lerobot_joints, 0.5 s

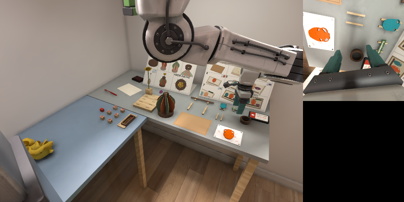R joints 46 75 -110 67 -97 66 -99, 862 -78 899, 0 0 -100, 83 56 0, 70. Torso joints 569. Base. Camera 10 -271 1452, 58 60 -55, 71 -71 -4
{"j1.pos": 45.7, "j2.pos": 74.9, "j3.pos": -109.9, "j4.pos": 66.6, "j5.pos": -96.6, "j6.pos": 66.1, "j7.pos": -99.2, "grip.pos": 74, "t1.pos": 568.6, "forward.pos": 0.0, "left.pos": 0.0, "turn_left.pos": 0.0}

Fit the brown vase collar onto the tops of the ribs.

{"j1.pos": 44.3, "j2.pos": 72.5, "j3.pos": -108.2, "j4.pos": 52.2, "j5.pos": -93.7, "j6.pos": 65.1, "j7.pos": -108.3, "grip.pos": 74, "t1.pos": 568.6, "forward.pos": 0.2, "left.pos": 0.0, "turn_left.pos": 0.0}
